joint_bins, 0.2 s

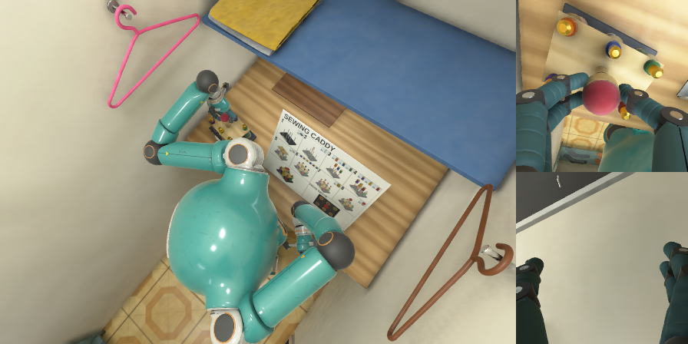R joints 137 -10 -123 102 131 -115 39, 266 -113 109, 17 -99 -1, 35 7 -93, 126, tips 0 -75 146, 12 74 147, -12 74 147. L joints -58 6 96 140 -80 111 -63, -98 462 142, 1 -2 -100, 94 -35 1, 31, tips 0 25 145, 12 -22 146, -12 -24 146. Torso joints 409. Base. Camera 210 -32 1073, -15 28 -95, 99 11 -13

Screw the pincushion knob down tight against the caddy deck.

129 128 129 128 129 128 128 255 128 128 128 128 128 128 128 128 128 127 129 127 128 128 128 49 32 128 128 128 128 128 128 128 128 128 127 128 128 128
